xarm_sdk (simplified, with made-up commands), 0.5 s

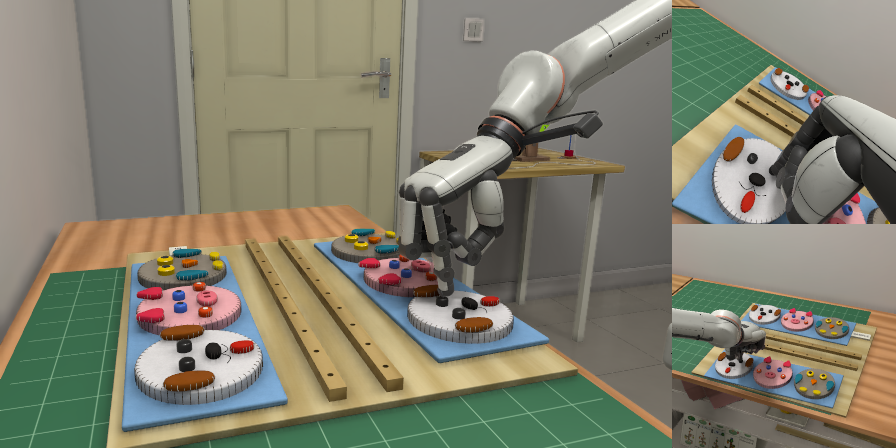R 564 -110 59, 9 13 -99, 100 3 9, 0, tips 30 62 114, 25 67 177, 9 62 105, -14 57 94, -32 55 85. Base. Camera 909 497 321, -30 -92 -26, -95 31 1
arm.set_servo_cartesian([564.1, -110.2, 59.0, 174.6, -7.4, 92.5])
arm.set_gripper_position(0)
arm.move_thumb(29.7, 62.4, 114.0)
arm.move_index(24.6, 66.9, 176.5)
arm.move_middle(8.6, 61.5, 105.1)
arm.move_ring(-14.5, 56.7, 93.6)
arm.move_little(-31.8, 55.3, 84.6)
base.move(0.0, 0.0, 0.0)

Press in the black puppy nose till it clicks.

arm.set_servo_cartesian([537.3, -91.4, 66.5, 174.9, -7.2, 92.5])
arm.move_thumb(30.1, 63.2, 114.6)
arm.move_index(24.1, 68.4, 177.3)
arm.move_middle(8.7, 61.5, 105.1)
arm.move_ring(-14.5, 56.7, 93.5)
